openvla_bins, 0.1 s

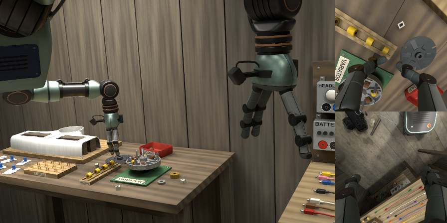R 185 47 695, 7 98 21, -39 -16 91, 126, tips 0 -75 146, 12 74 147, -12 74 147. L -200 143 1552, 9 97 25, -2 -24 97, 31, tips 0 19 145, 12 -18 147, -12 -41 146. Base. Camera 1323, -7 -98 -21

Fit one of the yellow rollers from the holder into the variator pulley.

128 128 128 128 128 128 255 128 128 128 128 128 128 128 128 128 126 133 126 128 131 130 63 128 128 128 128 128 128 128 128 128 128 128 128
